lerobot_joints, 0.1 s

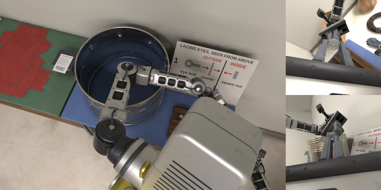R joints 35 42 -72 78 14 72 -139, 415 -85 216, 11 86 50, 99 -12 0, 6. L joints 67 33 -81 97 -64 42 -96, 418 -59 231, -10 -87 -49, -72 40 -57, 30. Torso joints 474. Base. Camera -7 46 1117, 32 25 -91, 64 -77 1
{"right_j1.pos": 34.6, "right_j2.pos": 41.7, "right_j3.pos": -71.9, "right_j4.pos": 77.6, "right_j5.pos": 13.9, "right_j6.pos": 71.9, "right_j7.pos": -139.5, "right_grip.pos": 5, "left_j1.pos": 67.1, "left_j2.pos": 33.1, "left_j3.pos": -81.4, "left_j4.pos": 97.1, "left_j5.pos": -63.6, "left_j6.pos": 42.2, "left_j7.pos": -96.2, "left_grip.pos": 28, "t1.pos": 473.8, "forward.pos": 0.0, "left.pos": 0.0, "turn_left.pos": 0.0}

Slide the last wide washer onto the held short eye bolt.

{"right_j1.pos": 34.6, "right_j2.pos": 41.7, "right_j3.pos": -71.9, "right_j4.pos": 77.6, "right_j5.pos": 13.9, "right_j6.pos": 71.9, "right_j7.pos": -139.5, "right_grip.pos": 0, "left_j1.pos": 67.0, "left_j2.pos": 32.9, "left_j3.pos": -81.5, "left_j4.pos": 97.0, "left_j5.pos": -63.8, "left_j6.pos": 42.0, "left_j7.pos": -96.1, "left_grip.pos": 0, "t1.pos": 473.8, "forward.pos": -0.1, "left.pos": 0.0, "turn_left.pos": 0.0}
